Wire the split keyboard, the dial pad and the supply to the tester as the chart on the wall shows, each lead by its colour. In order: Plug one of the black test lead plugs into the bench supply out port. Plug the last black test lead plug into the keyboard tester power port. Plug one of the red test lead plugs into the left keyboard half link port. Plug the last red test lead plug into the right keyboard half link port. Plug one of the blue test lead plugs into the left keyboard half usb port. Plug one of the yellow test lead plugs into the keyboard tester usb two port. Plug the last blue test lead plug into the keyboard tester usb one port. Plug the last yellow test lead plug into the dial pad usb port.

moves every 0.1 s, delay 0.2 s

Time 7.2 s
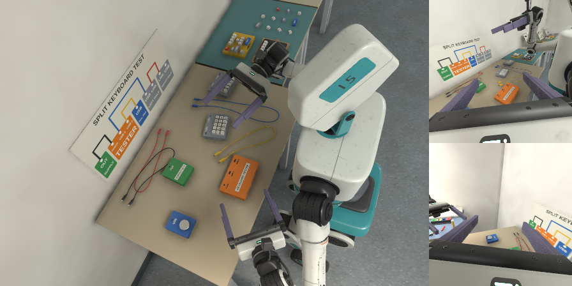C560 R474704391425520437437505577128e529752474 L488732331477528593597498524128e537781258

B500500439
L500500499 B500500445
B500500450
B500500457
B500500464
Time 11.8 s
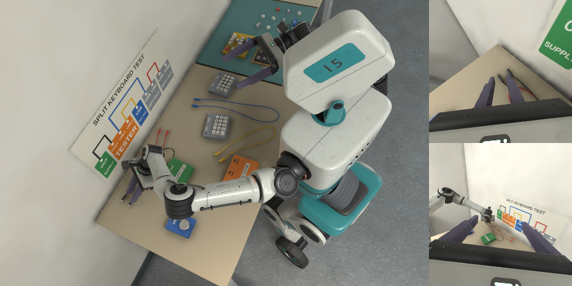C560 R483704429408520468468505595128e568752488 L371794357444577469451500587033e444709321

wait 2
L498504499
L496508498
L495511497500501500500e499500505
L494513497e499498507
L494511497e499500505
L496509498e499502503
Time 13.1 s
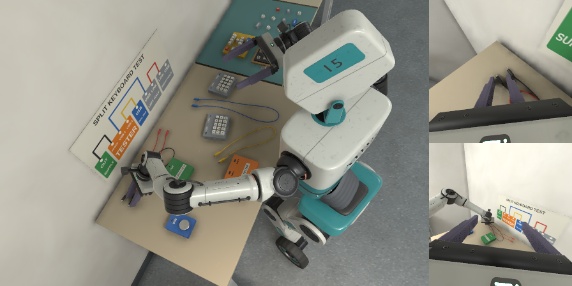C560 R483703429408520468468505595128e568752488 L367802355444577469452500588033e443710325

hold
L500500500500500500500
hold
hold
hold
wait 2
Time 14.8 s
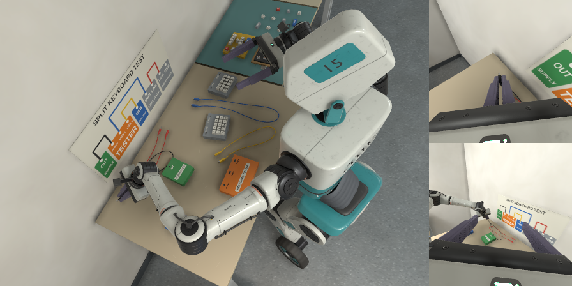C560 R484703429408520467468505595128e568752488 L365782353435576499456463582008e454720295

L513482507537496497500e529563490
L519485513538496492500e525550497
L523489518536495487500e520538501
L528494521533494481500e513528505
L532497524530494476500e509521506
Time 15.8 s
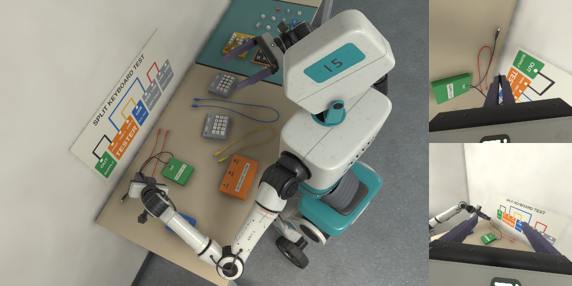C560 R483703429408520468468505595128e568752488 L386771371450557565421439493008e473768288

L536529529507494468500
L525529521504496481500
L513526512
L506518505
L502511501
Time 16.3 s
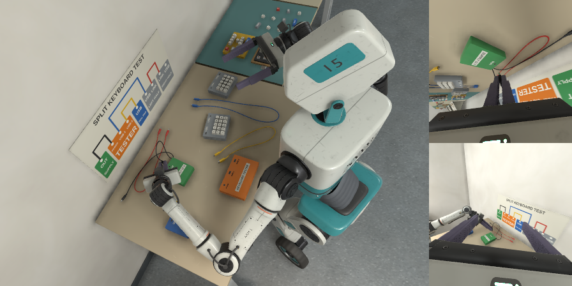C560 R483704429408520468468505595128e568752488 L406782387478564574404498473008e472770291

L500506500
L500503500
L500501500
hold
hold
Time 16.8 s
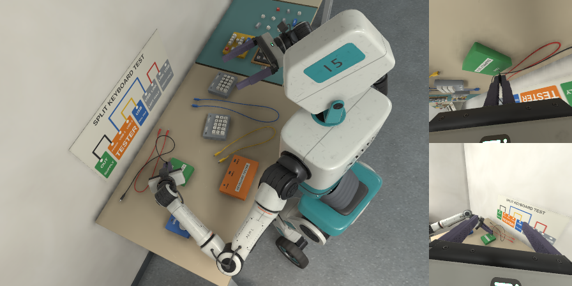C560 R483703429408520468468505595128e568752488 L409790389479564574404500473008e474773291

hold
hold
hold
hold
hold
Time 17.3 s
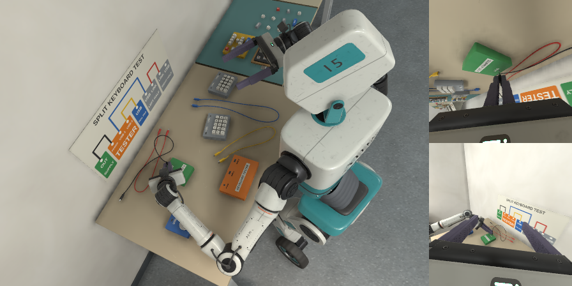C560 R483704429408520468468505595128e568752488 L409790389479564574404500473008e474773291

hold
hold
hold
L499501501500501500500
L498503502500502500500
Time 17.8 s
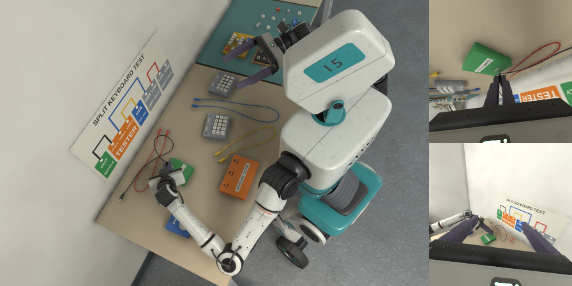C560 R483704429408520468468505595128e568752488 L409790389479564574404500473008e474773291

L498504501
L500505500
L501507500
L501508500499500499500
L501509499
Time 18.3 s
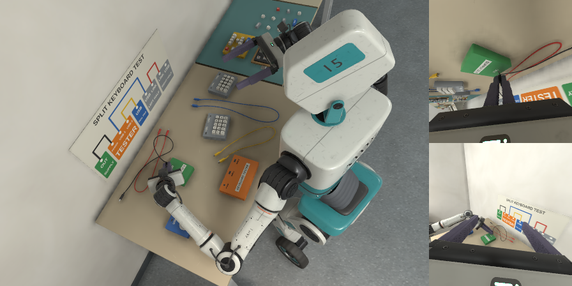C560 R483704429408520468468505595128e568752488 L408791390480564574403500474008e474773292

L501510499
L501511499
hold
hold
hold
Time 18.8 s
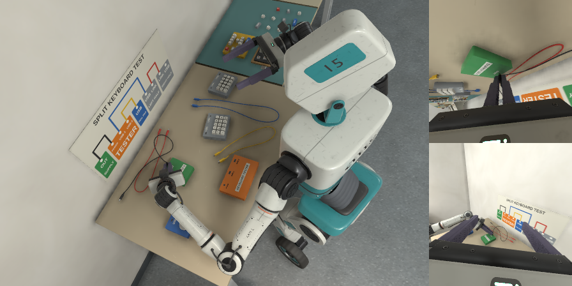C560 R484703429408520468468505595128e568752488 L408792390480563575403500474009e474774292

L500511499497500499500
L501514499497500498500
L501518498496500497500
L502522498495500497500
L502524498
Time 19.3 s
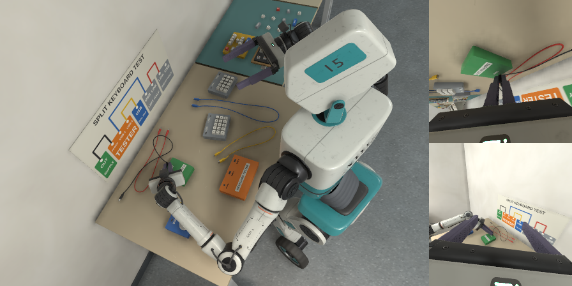C560 R484703429408520468468505595128e568752488 L408792390480563575403500474009e474774292

L502525497494500496500
hold
L502522497
L501514498495500498500
L500506499497500500500
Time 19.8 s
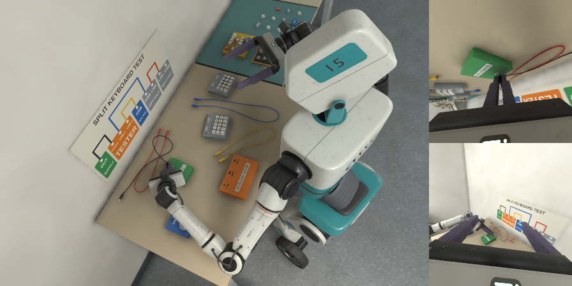C560 R484703429407520468468505595128e568752488 L408794390480563575403501474009e474774292

L499502499498500500500
L499500499499500500500
L499499499
hold
hold
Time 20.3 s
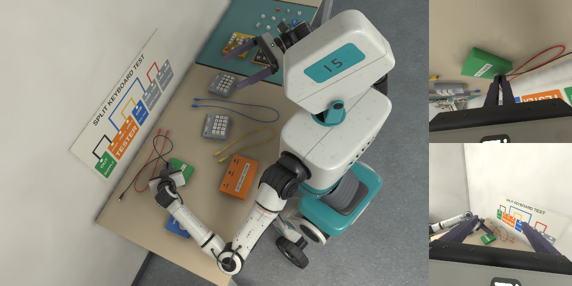C560 R484704429408520468468505595128e568752488 L408794390481564575403500474009e474774292

L499502500497500500500
L499504500495500499500
L500508500494500498500
L500511500493500497500
L501517499492500497500
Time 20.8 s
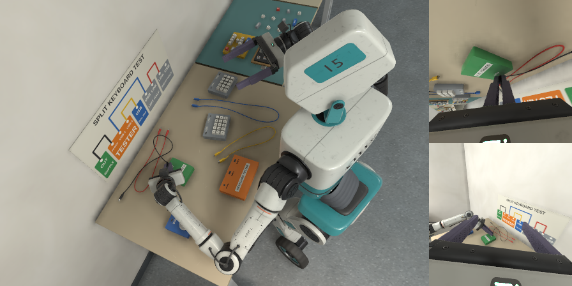C560 R484703429408520468468505595128e568752488 L408794390481567572403500475009e472772292

L501523499491500496500e489488501
L502525498491500496500
L502527498
hold
L502521498
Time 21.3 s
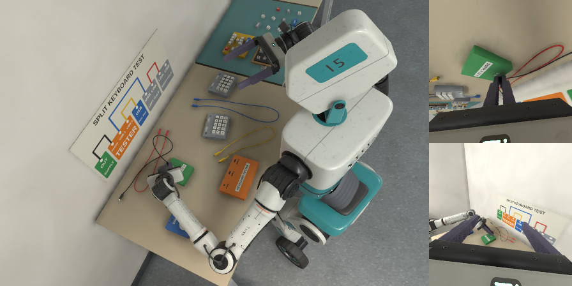C560 R484703429407520468468505595128e568752488 L408794390483572567403501475010e468767292

L501511498497500499500
L500502499499500500500
L499497500500500500500
L499494500
L499493500500500501500
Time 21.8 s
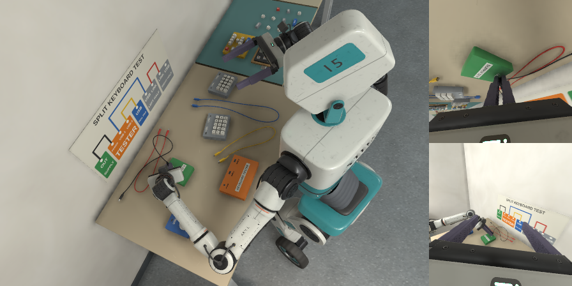C560 R483704429408520468468505595128e568752488 L408795390483572567403501475009e469767292

hold
hold
hold
hold
L500499500500500500500
hold
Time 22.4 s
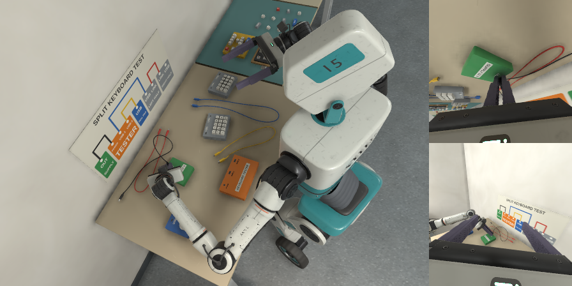C560 R483703429408520468468505595128e568752488 L408795390483573567403501475009e468767292

hold
hold
L500500500500500500500
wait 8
L500500500500500500510
L500500500500500500506
hold
hold
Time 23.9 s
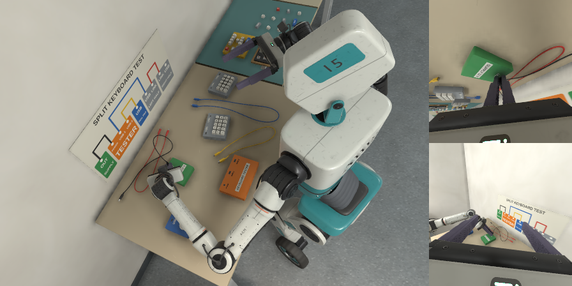C560 R483704429408520468468505595128e568752488 L408795390484573566403501475009e468766292

hold
hold
L500499500
L499495500501500501500
L499492500501499502500
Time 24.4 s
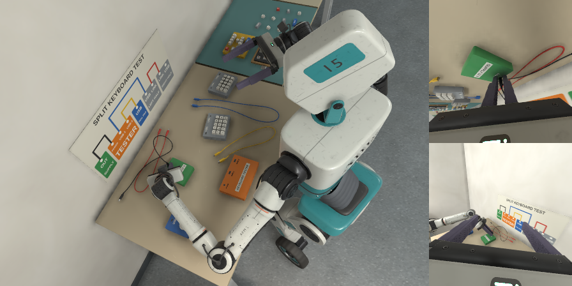C560 R483704429408520468468505595128e568752488 L408795390484573566403501475015e468766292

hold
L500499500500500500500
hold
L500500500500500500485
hold
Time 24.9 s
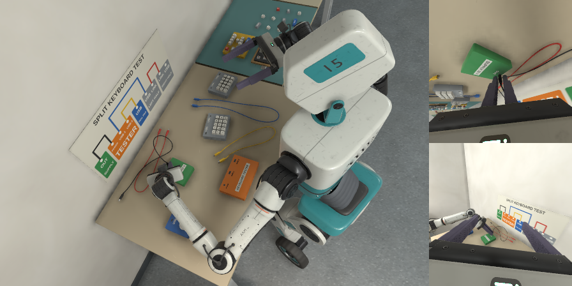C560 R483704429408520468468505595128e568752488 L408793390482572567403500474015e468766292

hold
hold
hold
hold
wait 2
L500503499503500500500
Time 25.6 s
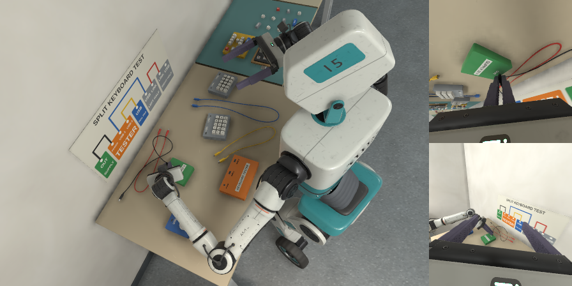C560 R484704429408520468468505595128e568752488 L408793390482572567403500474009e468766291

L501506498505500500500
L501511497505500500500
L502518497503500500500
L503525496501500499500
L503529496500500498500
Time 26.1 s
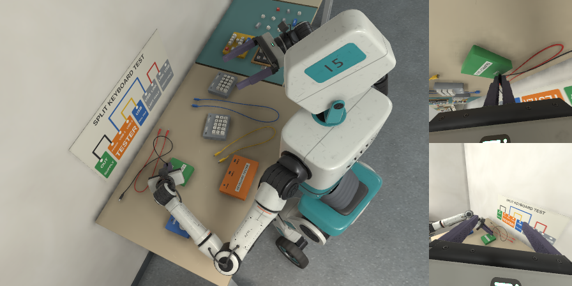C560 R484703429408520468468505595128e568752488 L408793390481565573403500474009e472771291

L503529495
L503530495494501496500
hold
L503525496493500496500
L502515497496500497500
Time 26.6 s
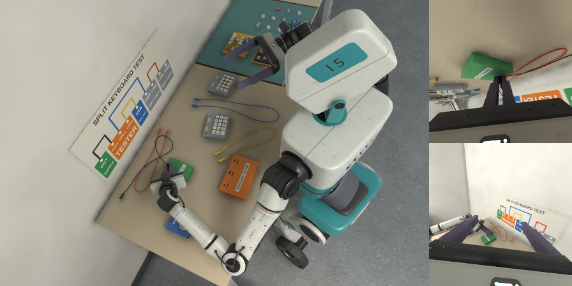C560 R484703429407520468468505595128e568752488 L408795390480560578403500475009e477776291

L500504498498500499500
L499498499499500500500
L499495499
L499494499
hold
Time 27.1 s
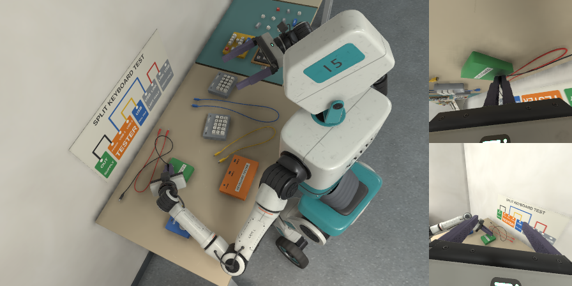C560 R483704429408520468468505595128e568752488 L408795390480560577403501475009e477776291

hold
hold
L499494500502499501513
L499495500
hold
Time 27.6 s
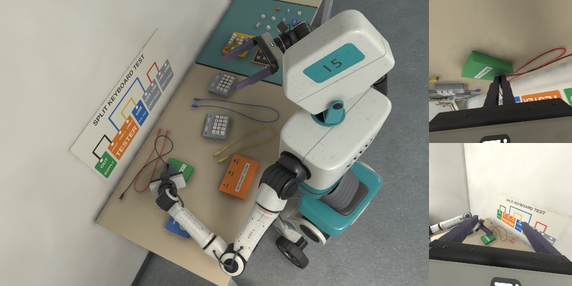C560 R483703429408520468468505595128e568752488 L408795389480561576403501475009e476775291

hold
L501501499499501500500
L500489495497502504500
L496477493495504509500
L486474503490507520500
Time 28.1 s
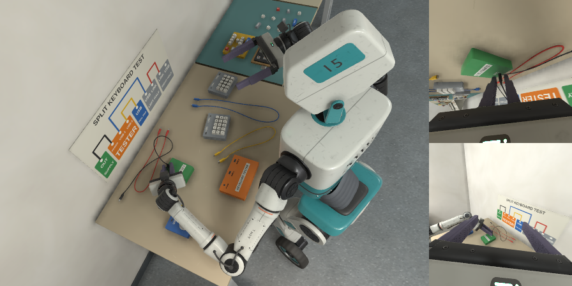C560 R483704429408520468468505595128e568752488 L408792389479561577403499475022e476775291

L475476517485510529508
L473483520484511527500
L474490517484509522500
L475494514485507519500
L475496510485507516500e479483518
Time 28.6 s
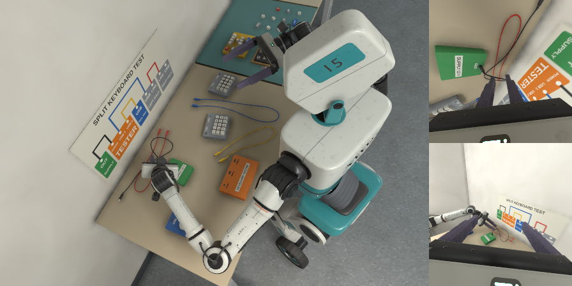C560 R484704429408520468468505595128e568752488 L398781394465566566410457496030e465761291

L476498506484506513500e482502527
L477500505483506512500
L476499504482506512500
L471501498475506511500
L464503490468506511500
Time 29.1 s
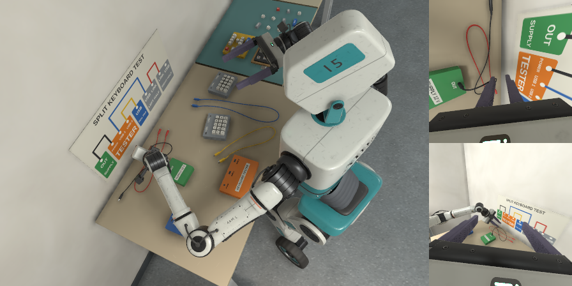C560 R483703429408520468468505595128e568752488 L384779398453574549426437524030e453753302

L463505478463505508500
L466507466460502504500
L471512454459499499500
L477517445459496496500e492481533
L483521448465494496500e494480525
